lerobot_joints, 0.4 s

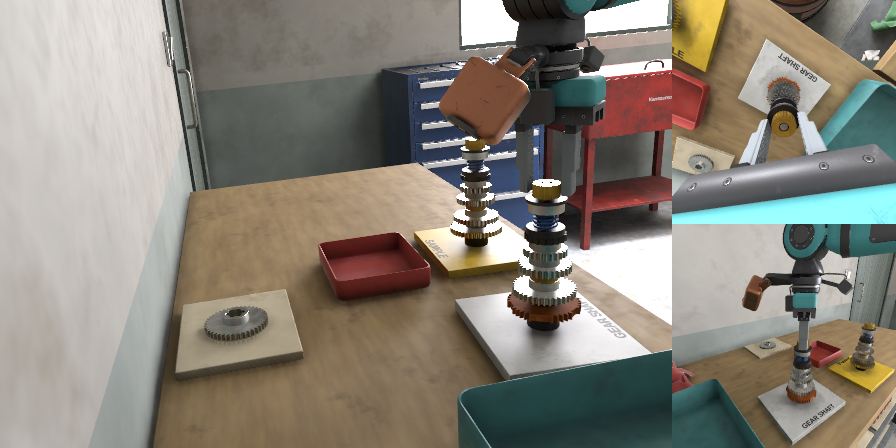R joints -48 0 93 0 87 -15, 458 449 202, -1 0 -100, -89 45 1, 38. Camera 554 1173 402, 21 -93 -32, -98 -19 -8
{"j1.pos": -48.4, "j2.pos": 0.2, "j3.pos": 93.1, "j4.pos": 0.4, "j5.pos": 86.8, "j6.pos": -14.9, "grip.pos": 35}

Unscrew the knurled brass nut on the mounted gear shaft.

{"j1.pos": -48.5, "j2.pos": 0.2, "j3.pos": 93.2, "j4.pos": 0.2, "j5.pos": 86.5, "j6.pos": 45.2, "grip.pos": 35}
